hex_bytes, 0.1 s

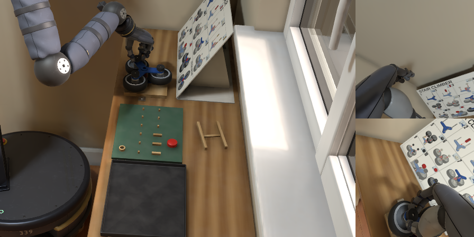R -58 980 1530, -1 100 0, 80 1 60, 18, tips 14 29 124, 24 62 125, 6 62 125, -10 42 56, -22 42 51. L 102 502 1655, 0 100 0, -97 0 -24, 96, tips 15 12 123, 21 -106 124, 4 -106 125, -13 -107 122, -28 -104 102. Camera 1815, 5 63 78, 100 -8 0

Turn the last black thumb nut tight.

8008008007F7809AA1F64800800800800800800800800800800800800800800800800800800800800800000800800800800800800800800800800800800800800800
